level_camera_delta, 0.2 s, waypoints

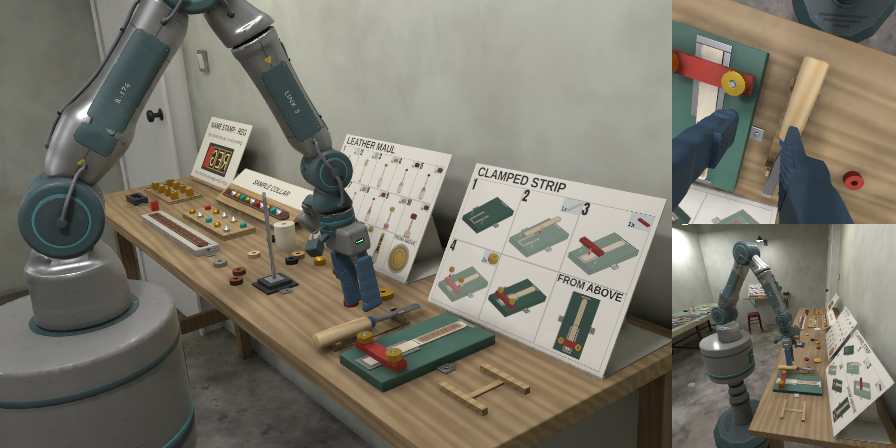R -13 525 1198, 12 99 2, -55 5 84, 46. Camera 1434, -3 30 95, 100 9 0

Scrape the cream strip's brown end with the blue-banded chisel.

R497500512509498480500
